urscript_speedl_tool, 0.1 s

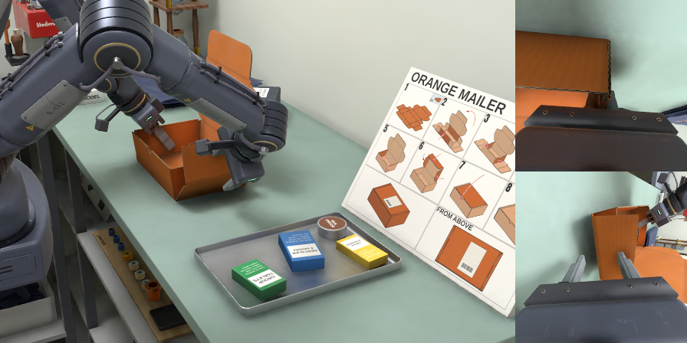R -66 539 1205, -36 64 68, -30 -76 57, 60. L -211 593 1476, 49 83 26, -47 0 88, 9. Base. Camera 625, 0 41 91, 100 0 0

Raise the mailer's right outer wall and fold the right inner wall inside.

speedl(in_tool([0.003, 0.141, 0.142, -0.04, -0.02, -0.01]), a=5) # right
rq_move(101) # right
speedl(in_tool([0.000, 0.000, 0.000, 0.00, 0.00, 0.00]), a=5) # left
rq_move(245) # left
set_base([0.000, 0.000, 0.00])
